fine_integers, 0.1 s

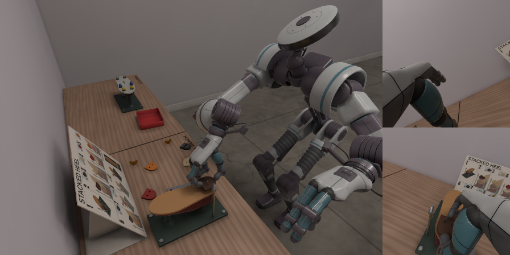R 785 235 135, 1 29 -96, 100 -2 0, 29, tips 24 24 135, 24 92 136, 9 56 78. L 743 562 280, 61 9 -78, -78 -11 -62, 119, tips 21 14 152, 30 -130 154, 6 -130 154. Base. Camera 1097 731 761, -38 -74 -56, -88 47 -3
78455,23536,13466,-20887,-20476,-3084,2918,2384,2411,13468,2441,9168,13577,869,5571,7835,74320,56161,28031,-19455,16795,-5807,11900,2139,1353,15193,2992,-12963,15359,579,-13015,15447,0,0,0

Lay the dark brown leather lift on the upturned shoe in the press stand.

78454,23537,12866,-20882,-20466,-3089,1379,2402,3299,13218,2551,8332,13337,870,5573,7826,74319,56162,28004,-19457,16796,-5805,11900,2133,1348,15194,2992,-12955,15362,579,-13005,15449,9,11,4
